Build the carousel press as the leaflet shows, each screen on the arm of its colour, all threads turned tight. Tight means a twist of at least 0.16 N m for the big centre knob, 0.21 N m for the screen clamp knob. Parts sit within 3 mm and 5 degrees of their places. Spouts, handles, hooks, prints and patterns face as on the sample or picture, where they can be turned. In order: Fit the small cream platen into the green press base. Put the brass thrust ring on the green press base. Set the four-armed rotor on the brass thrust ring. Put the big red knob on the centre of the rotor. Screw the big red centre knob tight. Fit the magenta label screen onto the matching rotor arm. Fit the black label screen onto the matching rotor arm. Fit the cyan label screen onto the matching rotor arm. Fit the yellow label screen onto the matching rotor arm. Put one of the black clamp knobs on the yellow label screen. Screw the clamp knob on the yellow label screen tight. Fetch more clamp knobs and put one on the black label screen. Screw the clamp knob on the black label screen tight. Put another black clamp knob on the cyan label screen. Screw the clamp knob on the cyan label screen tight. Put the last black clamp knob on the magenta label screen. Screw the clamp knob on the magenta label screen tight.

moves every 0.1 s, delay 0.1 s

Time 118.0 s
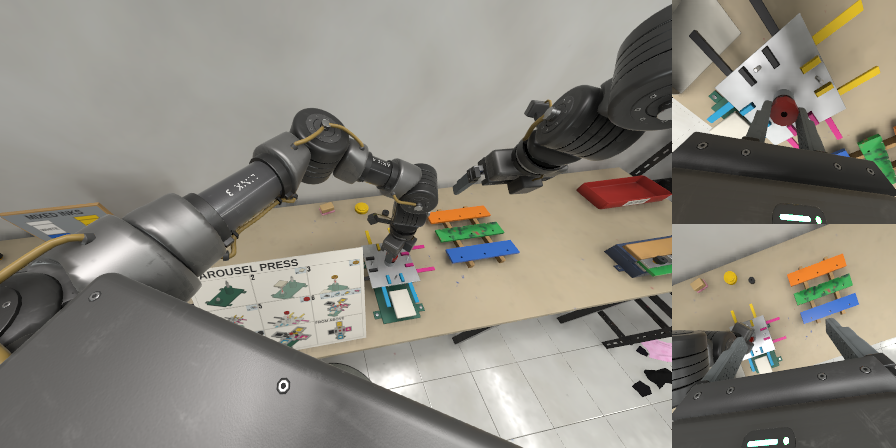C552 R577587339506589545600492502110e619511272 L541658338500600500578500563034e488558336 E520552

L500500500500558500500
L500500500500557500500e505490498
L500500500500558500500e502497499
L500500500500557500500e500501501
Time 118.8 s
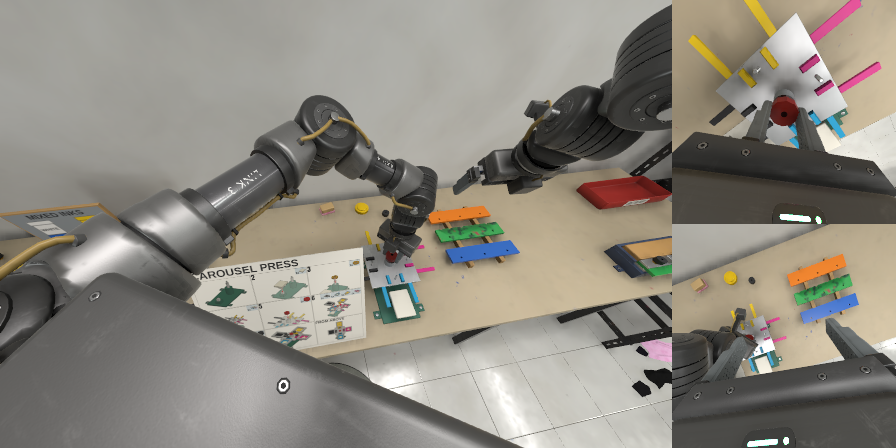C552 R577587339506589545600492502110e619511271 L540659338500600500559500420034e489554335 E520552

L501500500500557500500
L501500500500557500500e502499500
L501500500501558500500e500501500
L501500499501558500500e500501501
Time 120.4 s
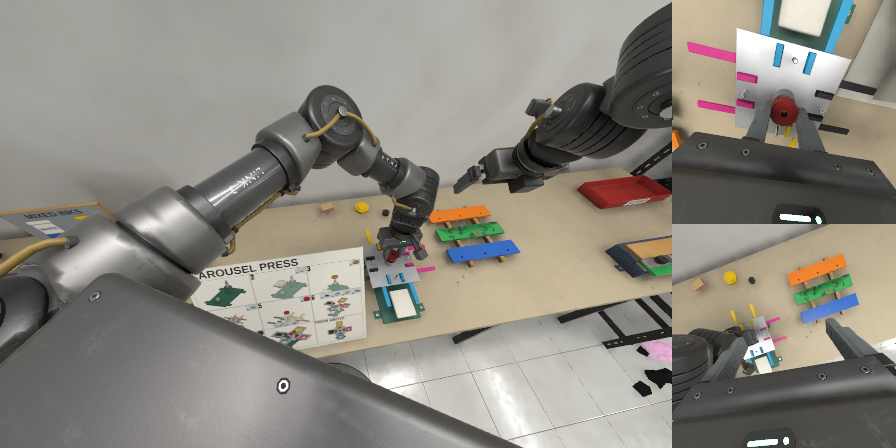C552 R577586339506589545600492502110e619511271 L540658338500600500402500480035e491551334 E520552

L500500500500459500500
L500499500500450500500
L500499501500445500500
L500500500500445500500
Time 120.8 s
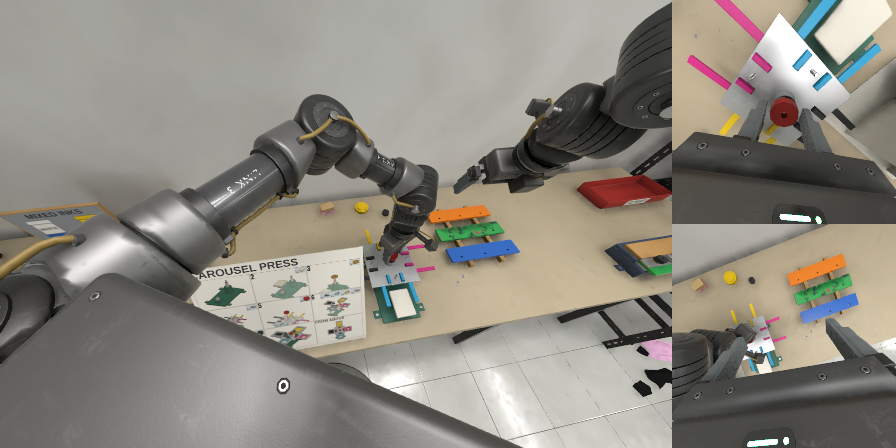C552 R577586339506589545600492502110e619511271 L541658338500600500434500425046e488556336 E520552

L500500500501444500500
L500500500501445500500
L500500500500446500500
L499500499500445500500
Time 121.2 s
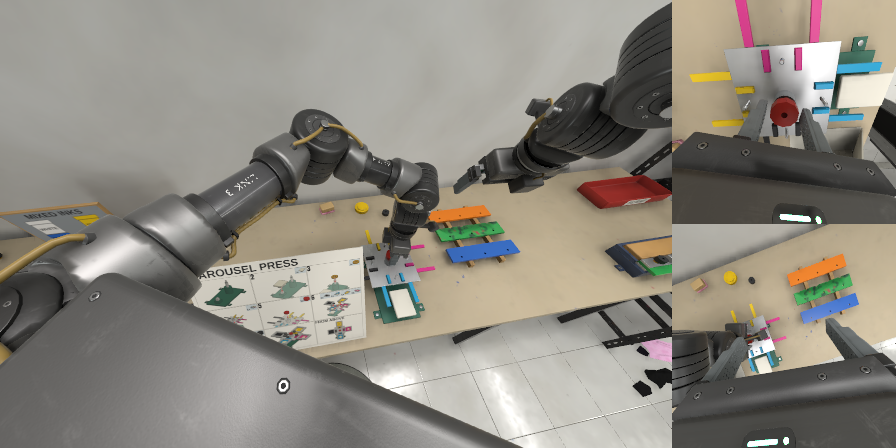C552 R577586339506589545600492502110e619511271 L541658338500600500496500400046e487560336 E520552

L499500500500445500500e497509501
L500500500500445500500e500502500
L500500500500444500500e499501500
L500500499500445500500e501499500
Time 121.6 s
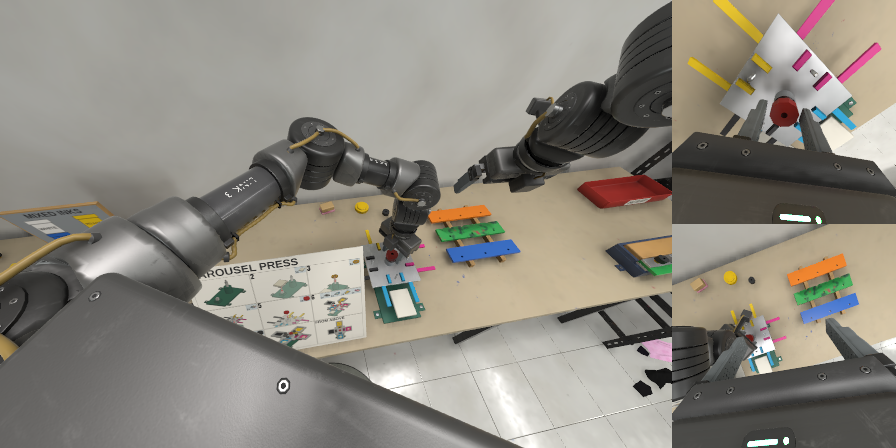C552 R577586339506589545600492502110e619510271 L541657338500600500575500433046e485564337 E520552

L500500499500445500500e500501500
L500500500500445500500e501499499
L499500500500445500500e500499500
L500500500500445500500e498501500
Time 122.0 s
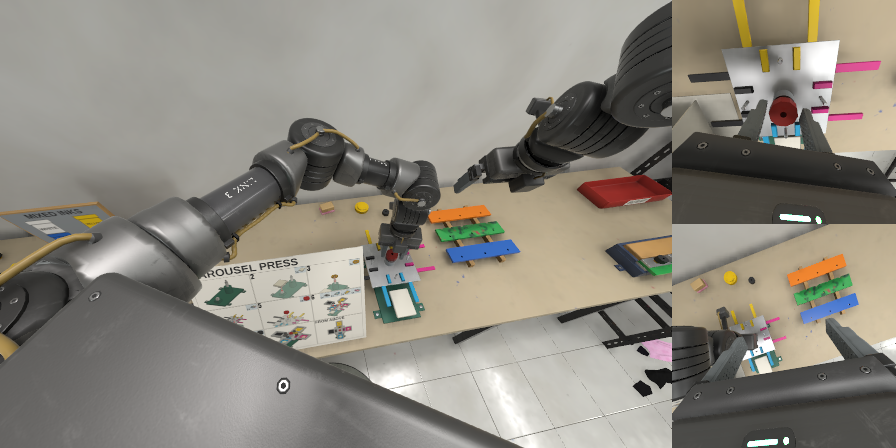C552 R577586339506589545600492502110e619511271 L541658338500600500600500495046e485565337 E520552

L500500499500444500500e500499500
L500499500500444500500
L500500500500445500500e500500500
L499501499500445500500e501499500
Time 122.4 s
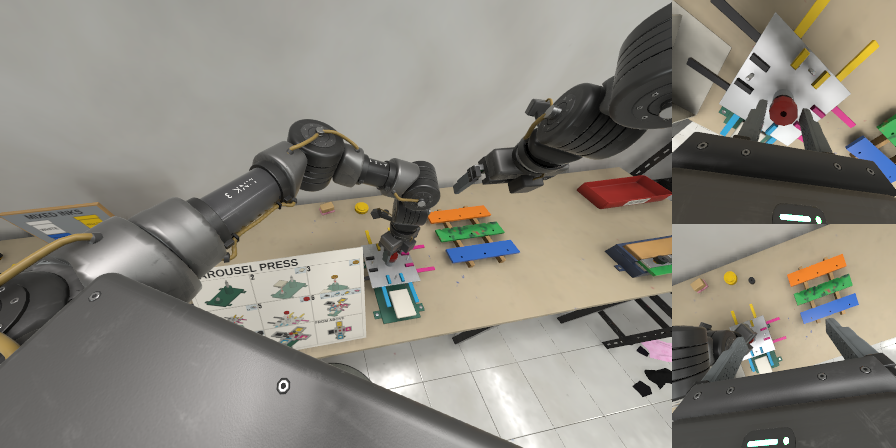C552 R577586339506589545600492502110e619511271 L541658338500600499568500574046e485565337 E520552

L500499500500445500500e501498500
L500500499500446500500e500499500
L500500500500455500500
L500499500500465500460e500500500
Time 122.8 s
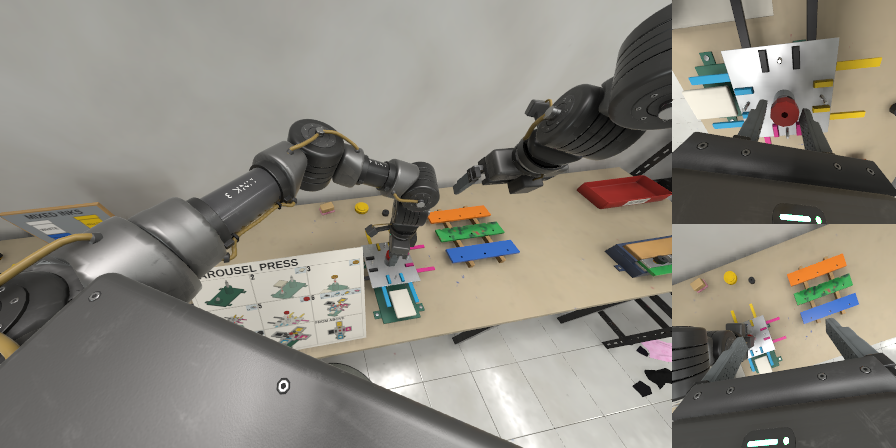C552 R577586339506589544600492502110e619511271 L541658338500600500502500600046e485564337 E520552

L500500500500480500460
L500500500500492500460
L500500500500499500461
hold
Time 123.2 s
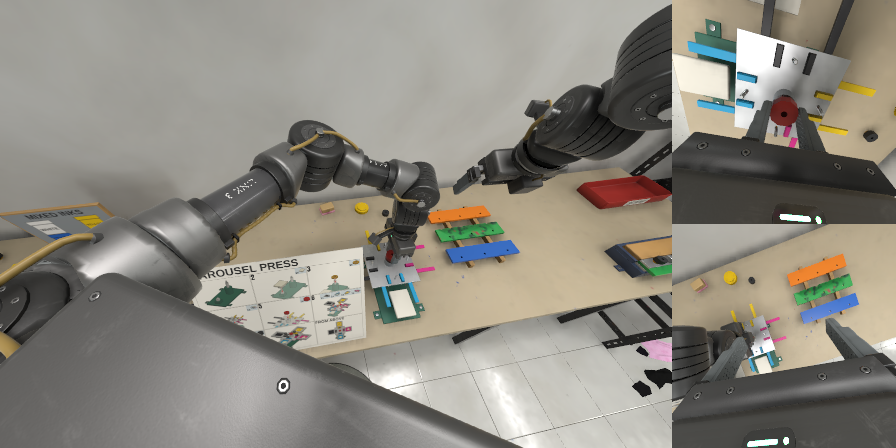C552 R577587339506589545600492502110e619511271 L541658338500600500484500599034e485565337 E520552

hold
L500500499500502500500
L500500499500512500500
L500500499500525500500
L500500499500539500500e503487499
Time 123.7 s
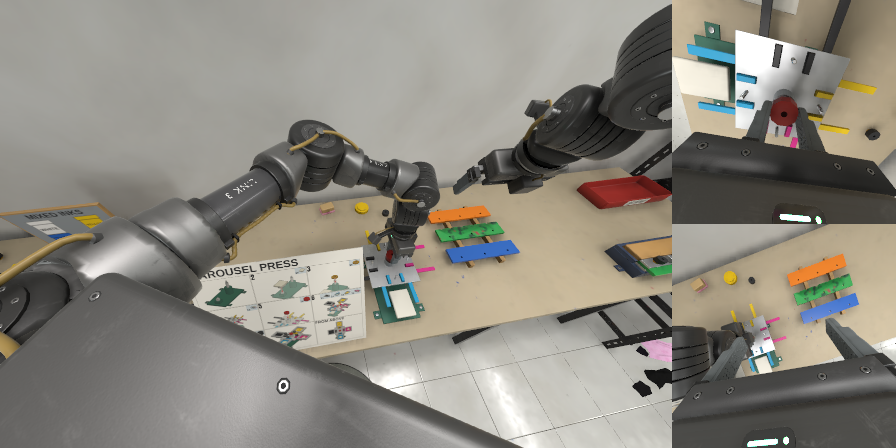C552 R577587339506589545600492502110e619511271 L541658338500600500490500599034e485565337 E520552

L500500499500549500500
L500500499500554500500
L500500499500555500500
L500500500500555500500
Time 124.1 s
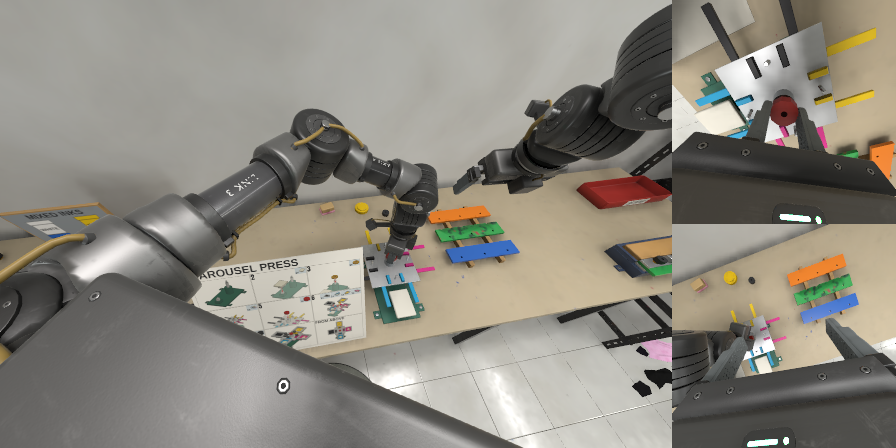C552 R577587339506589545600492502110e619511271 L541658338500600500559500581034e487558336 E520552

L500500500500555500500
L500500500500556500500
L500500500500556500500e502497500
L500500500500555500500
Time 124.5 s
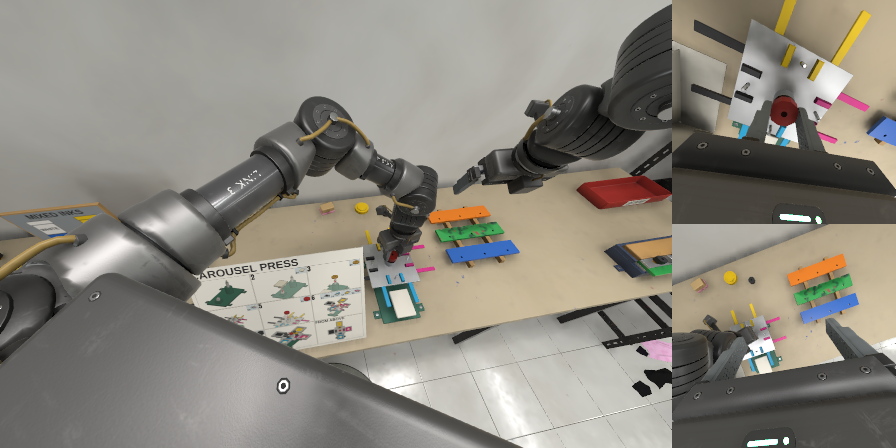C552 R577586339506589545600492502110e619511271 L541658338500600500599500516034e489554335 E520552

L500500500500554500500e501499500
L500500500500554500500e500502501
L500500500500555500500e499504502
L501500500500555500500e502500500
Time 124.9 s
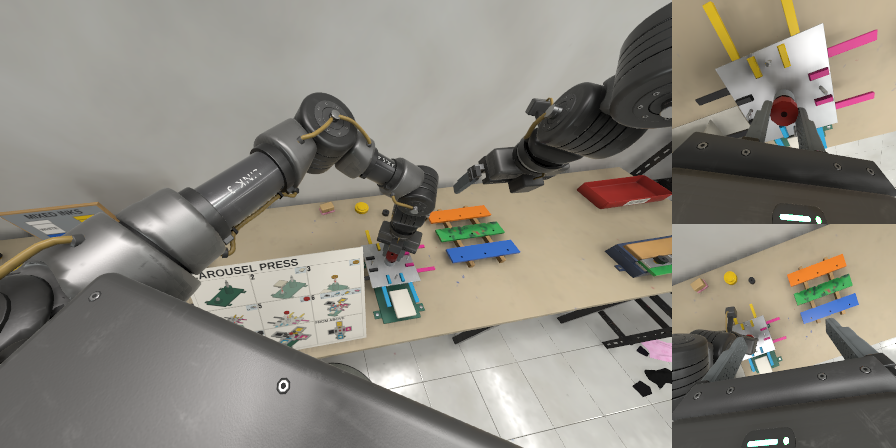C552 R577586339506589545600492502110e619511271 L540658338500600500582500443034e489554335 E520552

L501500500500556500500e501500499
L501500500500556500500e501501500
L501500500500555500500e501500500
L501500500500555500500e501499499
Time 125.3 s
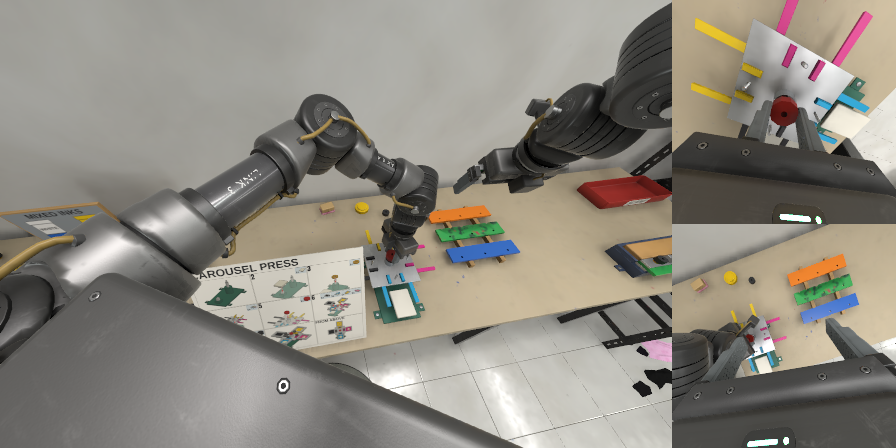C552 R577586339506589545600492502110e619511271 L541658338500600500527500404034e489554335 E520552

L501500499501554500500e501499500
L501500499500555500500e501500500
L501500499500556500500e501501501
L501500499500556500500e501501500
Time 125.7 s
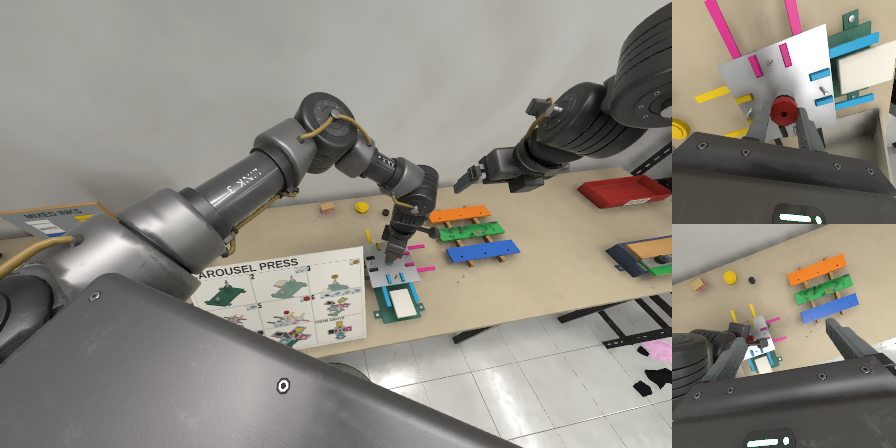C552 R577586339506589544600492502110e619511271 L540658338500600500453500412034e489553335 E520552

L501500499500554500500
L501500499500545500500e504493498
L501500499500535500500
L501500499500520500500
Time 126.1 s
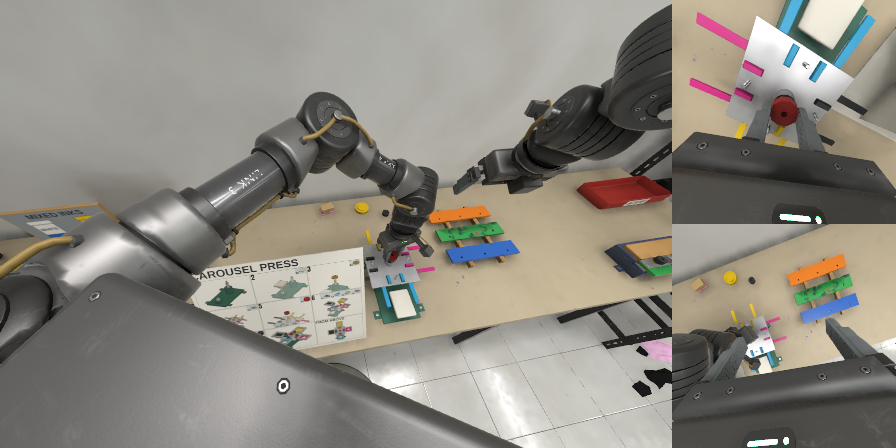C552 R577586339506589545600492502110e619511271 L541658338500600500406500466034e490552334 E520552

hold
hold
hold
L500500499500488500512
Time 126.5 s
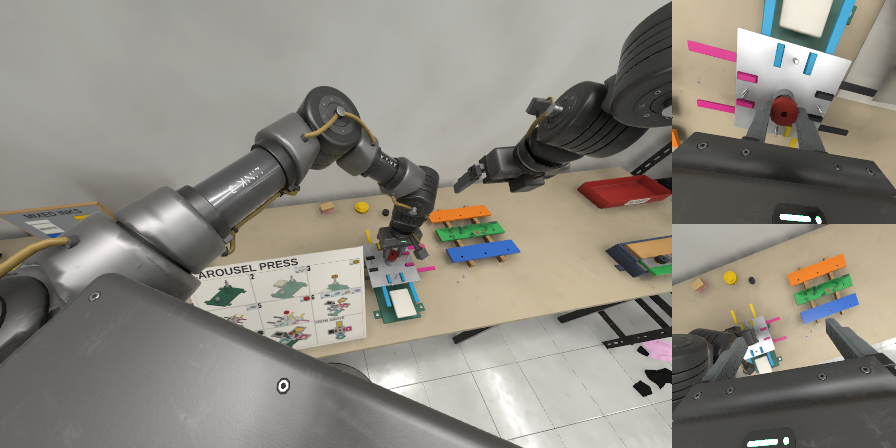C552 R577586339506589545600492502110e619510271 L541658338500600500401500483034e491551334 E520552

L500499499500474500500
L500499499500460500500
L500499500500450500500
L500500501501444500500
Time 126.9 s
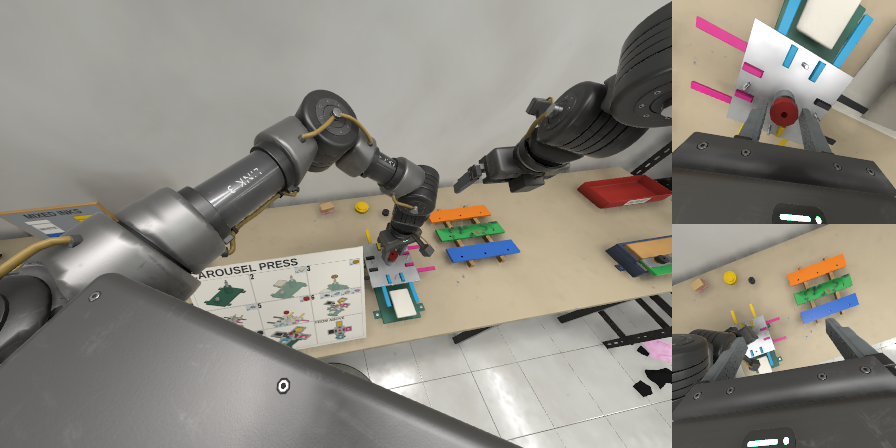C552 R577586339506589545600492502110e619511271 L541658338500600500416500446046e489554335 E520552

L500501500500444500500
L500500500500445500500
L499500500500444500500
L499500500501445500500
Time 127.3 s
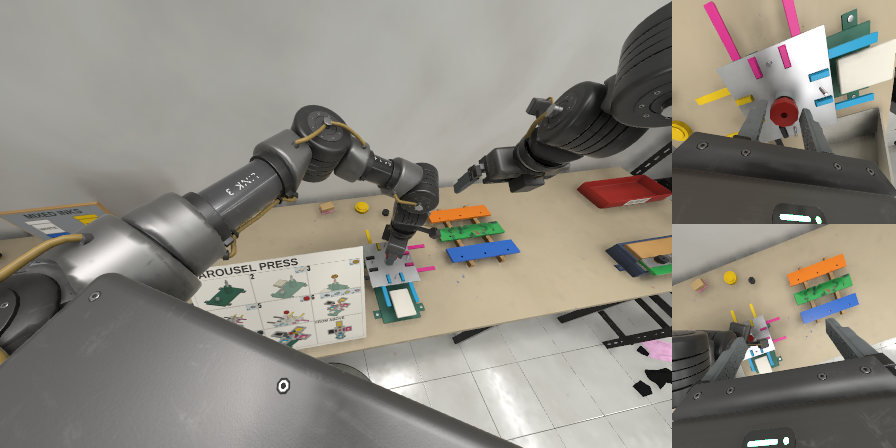C552 R577586339506589545600492502110e619511271 L541658338500600500469500405046e487559336 E520552

L500500500500444500500e497510501
L500500499500445500500e499506500
L500500499500444500500e500502500
L500500499500444500500e500501500
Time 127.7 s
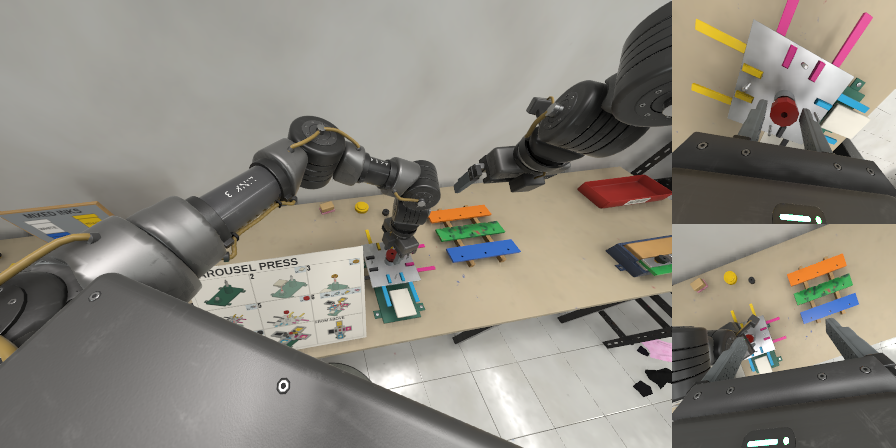C552 R577585339506589545600492502110e619510271 L541657338500600500545500411046e486563337 E520552

L500500500500445500500e500500500
L500500500500445500500e500499500
L500500500500444500500e500500500
L500500500500444500500e500499500
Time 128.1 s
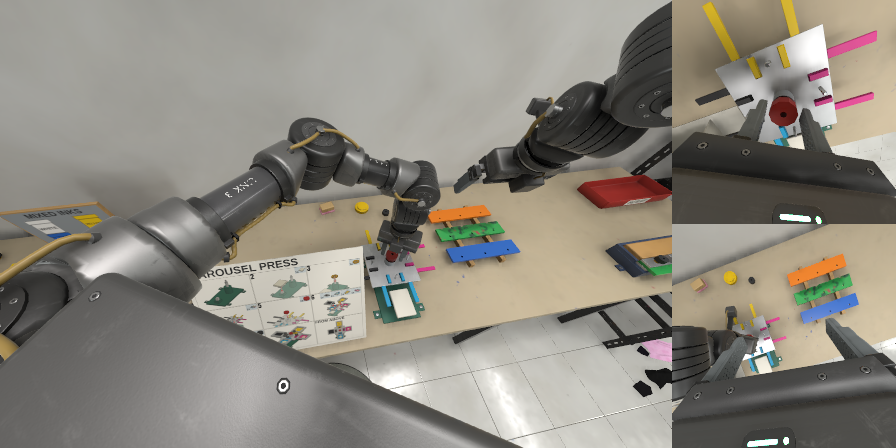C552 R577586339506589545600492502110e619511271 L541658338500600499598500478046e485564337 E520552

L500500500500444500500e499500500
L500500499500445500500e500501500
L500500499500445500500e501499500
L499500500500444500500
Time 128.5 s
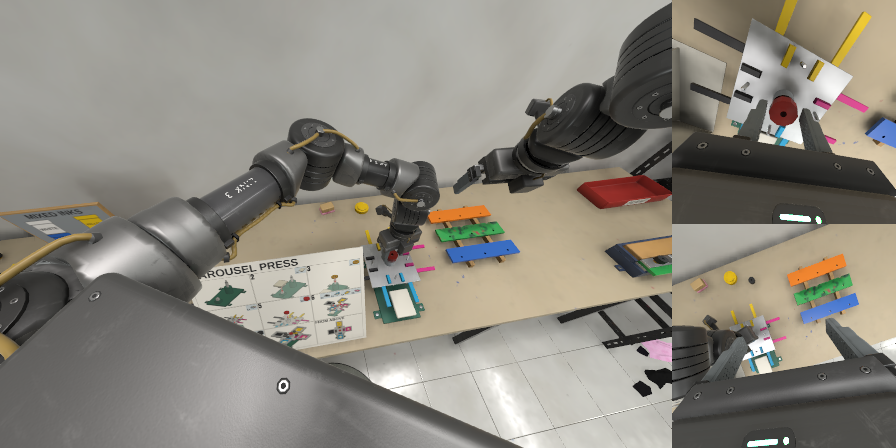C552 R577586339506589545600492502110e619511271 L541658338500600499585500553046e485564337 E520552

L500499500500444500500e501500500
L499500500500445500500e501500500
L500499500500447500500e502498500
L500500499500454500500
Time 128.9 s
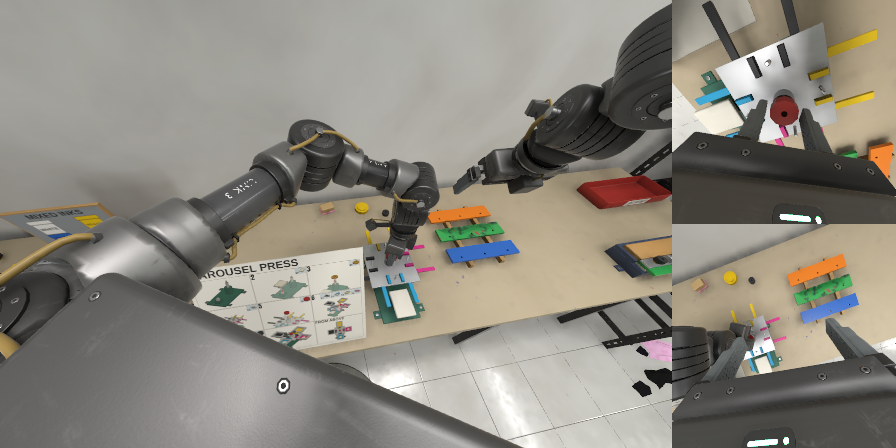C552 R577587339506589545600492502110e619511271 L541659338500600500523500597046e485565337 E520552

L500499500500465500460e502496500
L499500500500480500460
L500500500500492500460
L500500499500499500461
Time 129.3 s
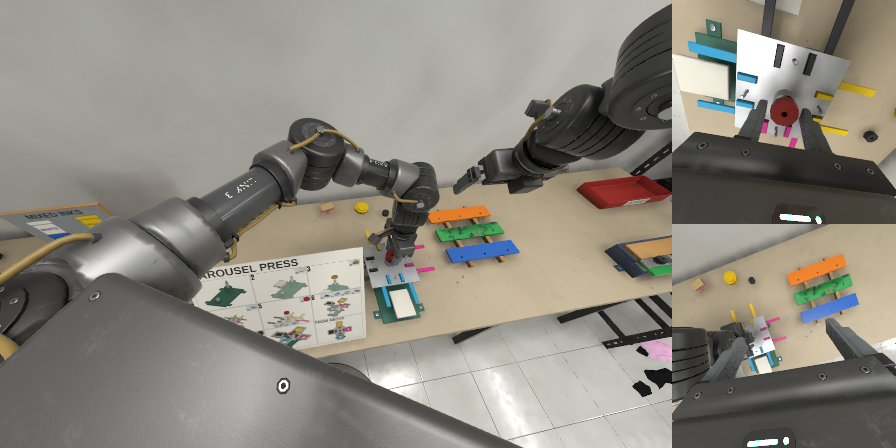C552 R577586339506589545600492502110e619511271 L541658338500600500482500598039e485564337 E520552

hold
hold
L500500499500502500500
L500500499500512500500
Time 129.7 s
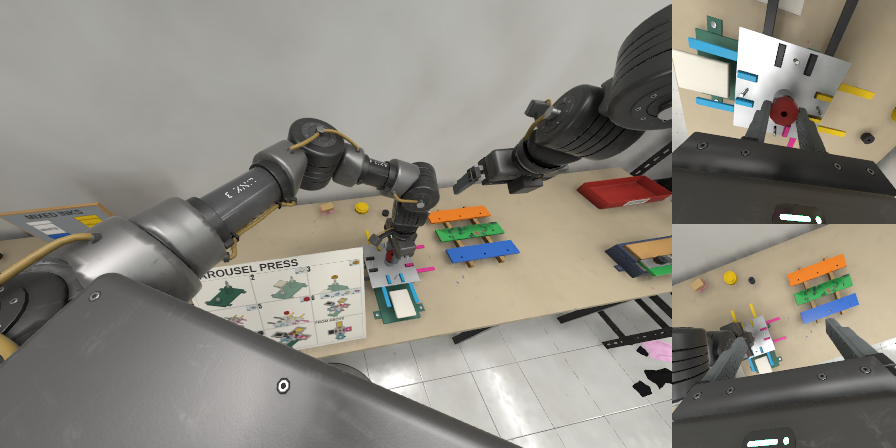C552 R577587339506589545600492502110e619511271 L541658338500600500481500598035e485564337 E520552

L500500499500525500500
L500500499500539500500
L500500499500549500500e506486499
L500500499500555500500
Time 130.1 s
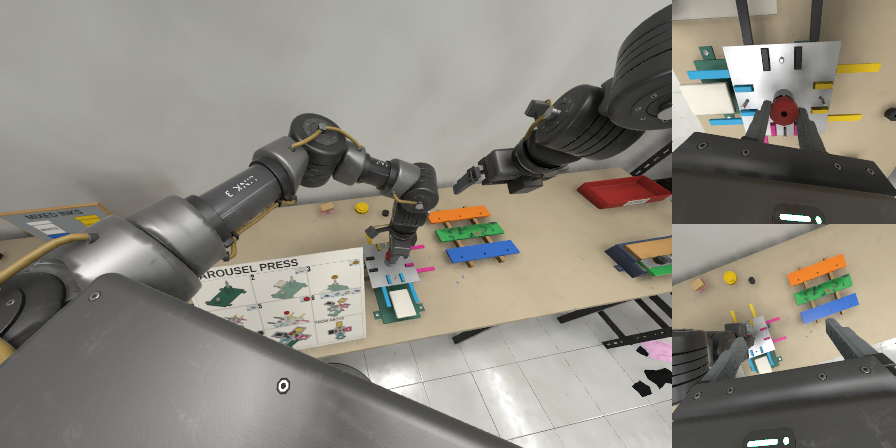C552 R577586339506589545600492502110e619511271 L541658338500600500529500596035e486560337 E520552

L500500499500556500500
L500500499500555501500e509485495
L500500499500555500500
L500500500500555500500e504493498
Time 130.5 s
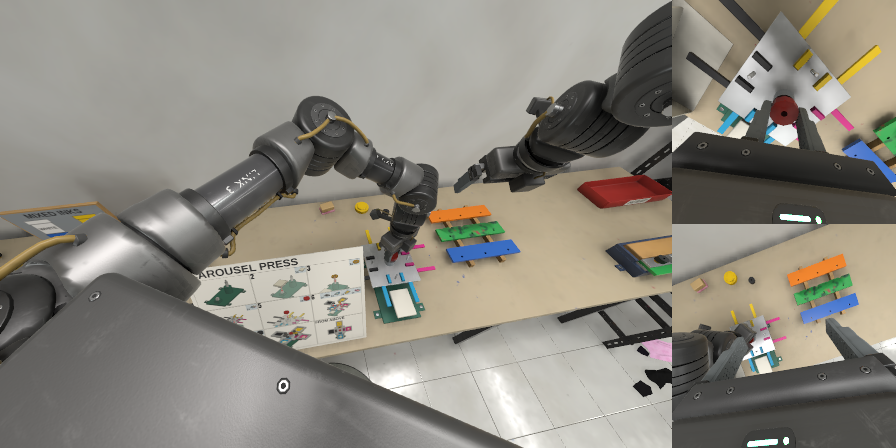C552 R577586339506589545600492502110e619510271 L541658338500600500583500555035e488555336 E520552

L500500500500556500500e501499500
L500500500500555500500e499503500
L500500500500556500500e500503501
L500500500500556500500e501499500
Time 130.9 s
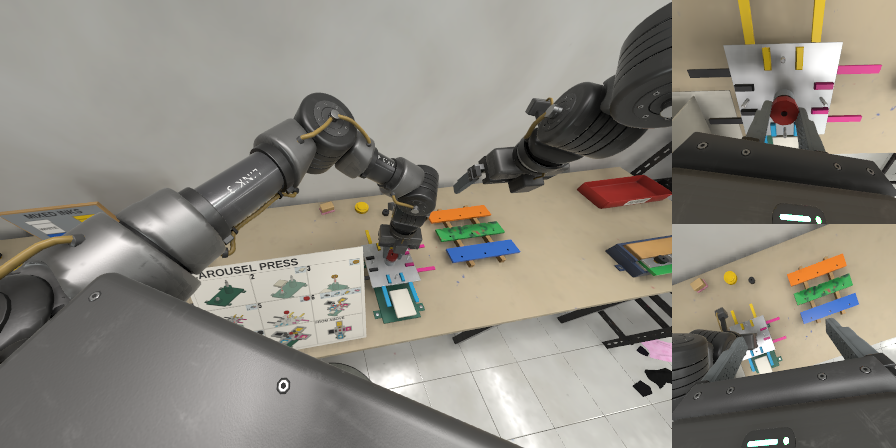C552 R577586339506589545600492502110e619511271 L541658338500600500598500480034e489554335 E520552

L501500500500555500500e502500500
L501501500500555500500e501502500
L501501500500555500500e501502500
L501501500500555500500e501502500
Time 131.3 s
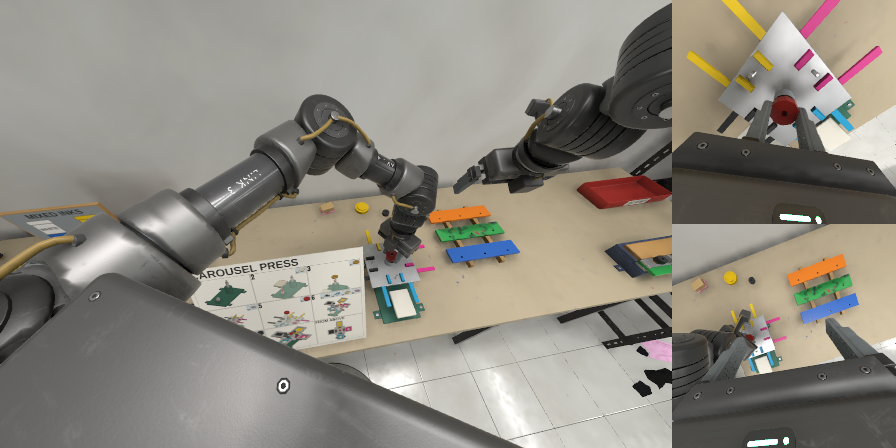C552 R577586339506589545600492502110e619511271 L541658338500600500547500412034e490554335 E520552

L501501500500555500500e501500500
L501501500500556500500e501499499
L501501499500556500500e501501500
L501501499500556500500e501500500
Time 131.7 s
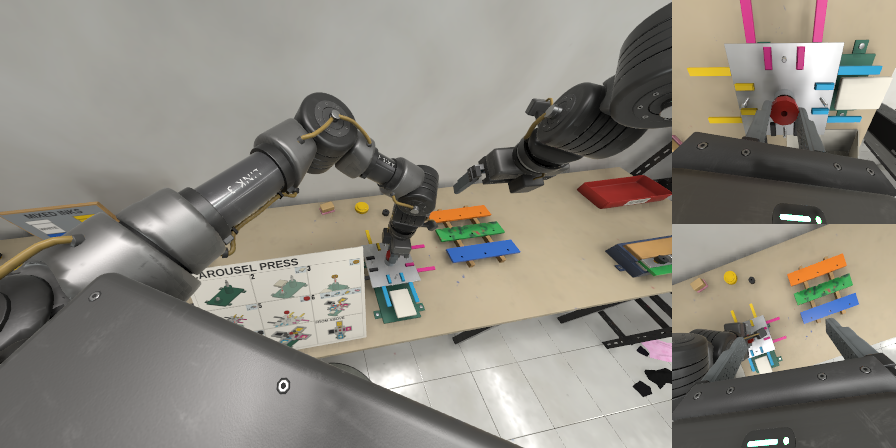C552 R577586339506589545600492502110e619511271 L540658338500600500472500404034e489554335 E520552

L501501499500556500500e501501500
L501501499500556500500e502499500
L501501498500554500500e502499500
L501501498500545500500e501501500
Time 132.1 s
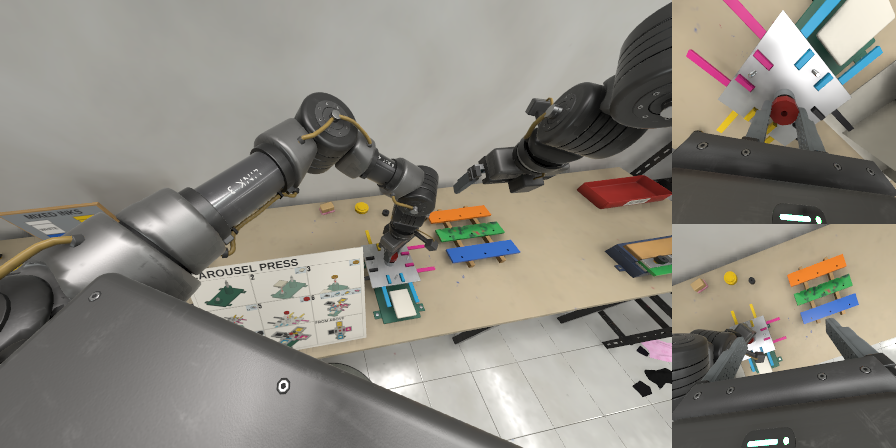C552 R577586339506589545600492502110e619511271 L540658338500600500418500443034e490553335 E520552

L501501498500535500500
L501501498500520500500
hold
hold
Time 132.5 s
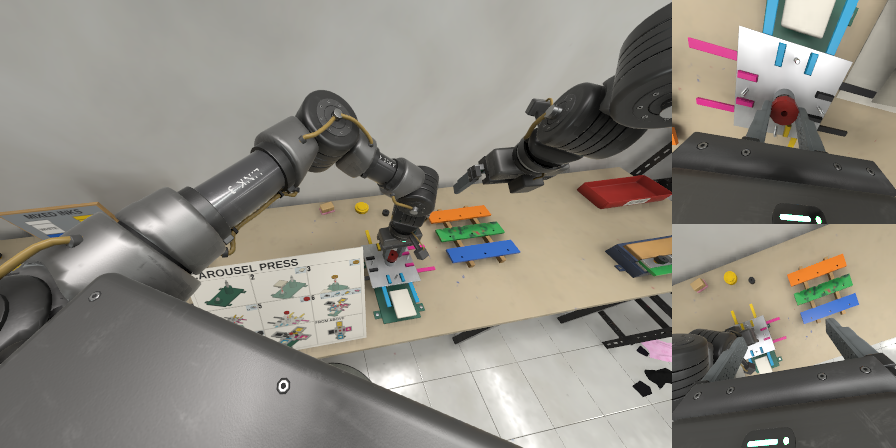C552 R577586339506589545600492502110e619511271 L541658338500600500402500482034e490552334 E520552

hold
L500500499500488500512
L500499499500474500500
L500499499500459500500
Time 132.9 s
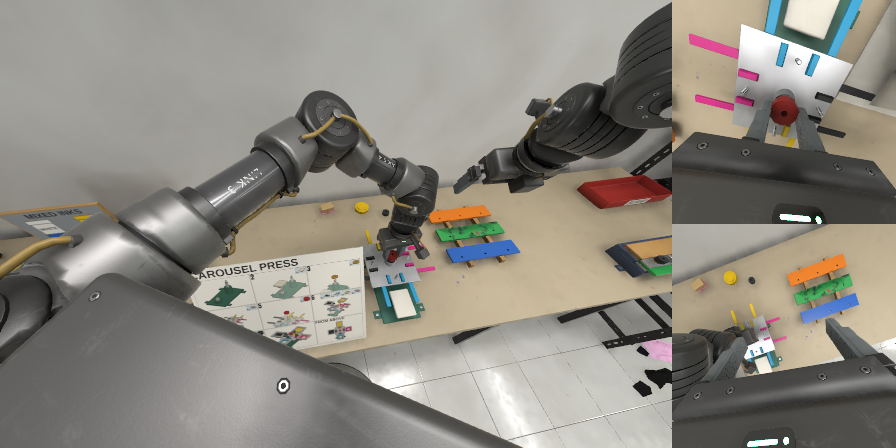C552 R577586339506589545600492502110e619511271 L540658338500600500406500467044e489553335 E520552

L500499500500449500500
L500500500500445500500
L500500501500443500500
L500501501501444500500
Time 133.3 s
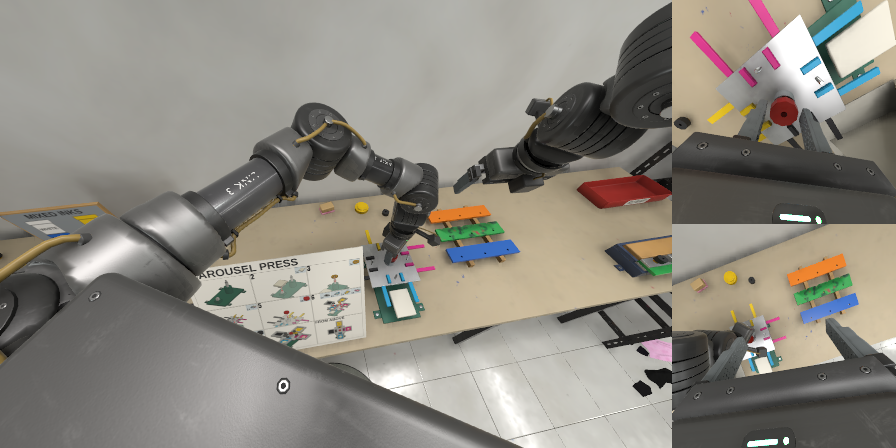C552 R577586339506589545600492502110e619511271 L541658338500600500444500417046e488558336 E520552

L499501500501443500500
L500500499500445500500
L500500499500444500500e498508500
L500500500500445500500e500501500
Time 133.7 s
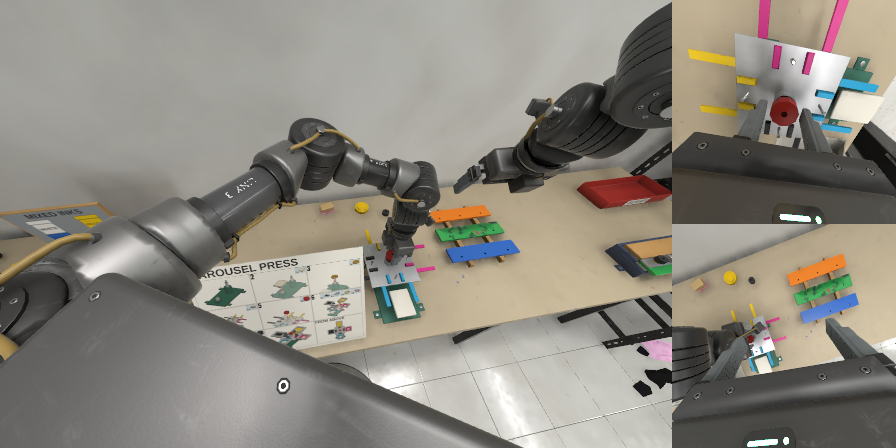C552 R577586339506589545600492502110e619511271 L541658338500600500520500402046e485564337 E520552

L500500500500444500500e500498500
L500500499500444500500e500499500
L500500499500444500500e500499500
L500501500500444500500e500501500
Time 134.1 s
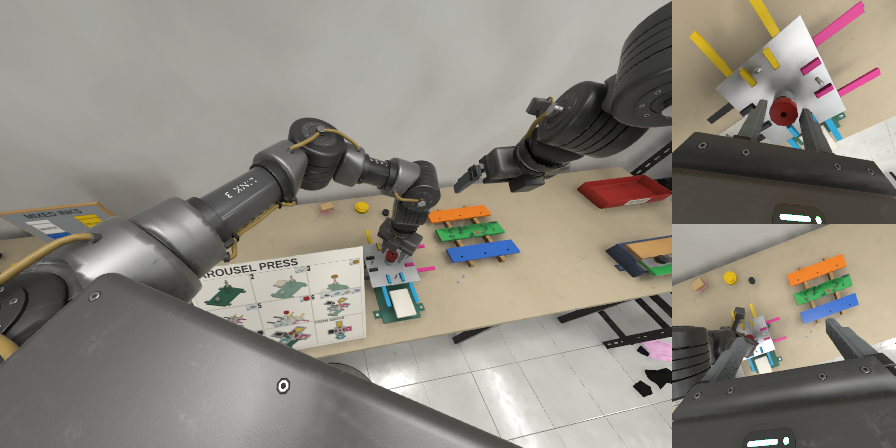C552 R577586339506589545600492502110e619510271 L541658338500600500588500453046e485564337 E520552

L500500500500444500500e500500500
L499500500500444500500e500500500
L499500500500444500500e499501501
L500500500500443500500e500500500
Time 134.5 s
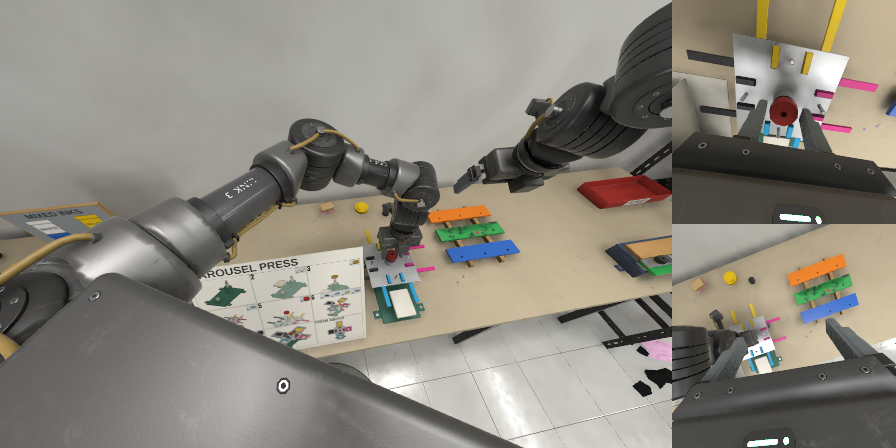C552 R577586339506589545600492502110e619511271 L540658338500600500595500530046e485564337 E520552

L500500499500446500500e501501500
L500499500500454500500e501498500
L500501499500465500460
L500500500500480500460e501498500
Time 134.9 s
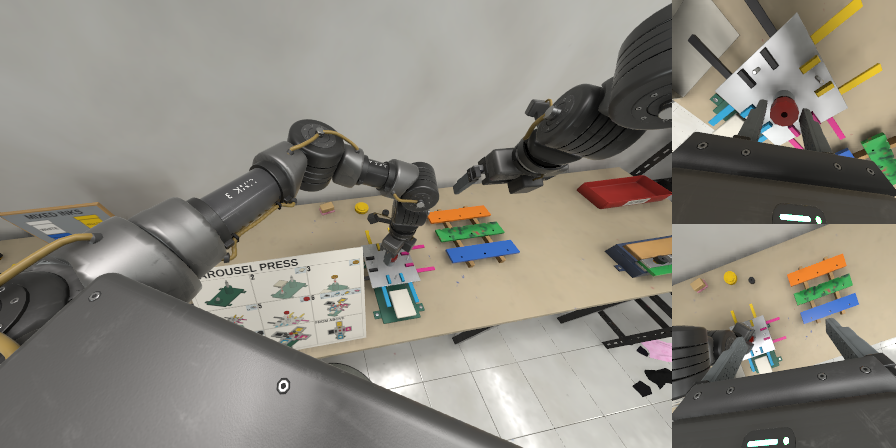C552 R577586339506589545600492502110e619511271 L540658338500600500562500579046e485565337 E520552

L500500500500493500460
L500499500500499500465
L500499500500502500500
L500499500500512500500
